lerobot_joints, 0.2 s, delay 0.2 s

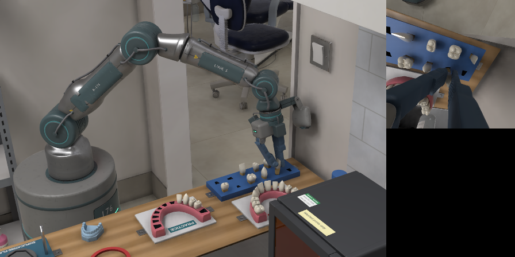R joints -12 40 73 -5 56 52, 717 126 46, 19 -4 -98, 60 80 9, 9. Torso joints 109. Camera 1175 -1347 958, -40 80 -46, 90 43 -4
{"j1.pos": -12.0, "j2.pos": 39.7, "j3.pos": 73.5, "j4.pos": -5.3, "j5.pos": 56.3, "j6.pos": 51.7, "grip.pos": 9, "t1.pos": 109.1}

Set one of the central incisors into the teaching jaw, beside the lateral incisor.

{"j1.pos": -10.9, "j2.pos": 34.1, "j3.pos": 74.4, "j4.pos": -3.9, "j5.pos": 58.5, "j6.pos": 47.0, "grip.pos": 0, "t1.pos": 109.1}
